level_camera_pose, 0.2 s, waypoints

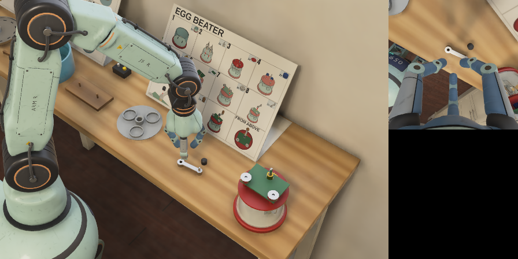R -27 1077 857, 1 100 -1, 84 -1 -54, 31, tips 0 -23 147, 20 12 146, -20 12 146. Base. Camera 1170, 0 76 65, 100 0 0
R493769464501600499584499446031t500500500i500500500m500500500 B500500500

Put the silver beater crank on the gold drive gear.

R490777467501600500587499450031
